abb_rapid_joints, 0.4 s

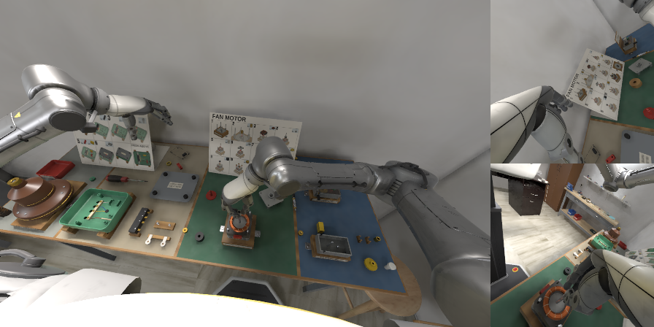R joints 59 32 -66 134 75 -71 1, 356 60 183, -7 -8 -99, -30 95 -6, 6, tips 17 38 134, 26 58 135, 6 62 135, -11 47 60. L joints 9 81 4 133 77 -61 1, 541 385 339, 26 8 -96, -71 69 -14, 104, tips 9 10 133, 25 -112 135, 7 -113 135, -11 -113 131. Torso joints 786. Base. Head 7 49. Camera 132 12 682, 65 8 -75, 13 -99 0
T_ROB_R: MoveAbsJ [58.5,32.3,-66.3,134.3,75.0,-70.6,0.6], vmax, fine, tool0;
T_ROB_R: g_MoveTo 5.5;
T_ROB_R: Set_thumb [16.5,38.1,133.8];
T_ROB_R: Set_index [26.1,57.9,135.3];
T_ROB_R: Set_middle [6.4,61.7,135.0];
T_ROB_R: Set_ring [-10.8,47.0,60.0];
T_ROB_L: MoveAbsJ [9.3,80.7,3.6,133.0,77.0,-60.7,0.7], vmax, fine, tool0;
T_ROB_L: g_MoveTo 103.7;
T_ROB_L: Set_thumb [8.8,9.9,133.1];
T_ROB_L: Set_index [24.9,-112.4,134.9];
T_ROB_L: Set_middle [6.5,-112.6,135.3];
T_ROB_L: Set_ring [-11.4,-113.2,131.3];
Set_torso [785.8];
Set_base [0.0,0.0,0.0];
Set_head [7.4,48.7];

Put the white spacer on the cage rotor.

T_ROB_R: MoveAbsJ [55.6,31.9,-69.2,132.5,71.3,-69.2,-1.6], vmax, fine, tool0;
T_ROB_R: g_MoveTo 0.0;
T_ROB_R: Set_thumb [13.5,47.1,130.7];
T_ROB_R: Set_index [24.5,54.0,134.0];
T_ROB_R: Set_middle [6.9,57.2,132.9];
T_ROB_R: Set_ring [-10.8,46.4,60.2];
T_ROB_L: Set_middle [6.5,-112.5,135.3];
Set_base [0.2,-0.1,0.0];
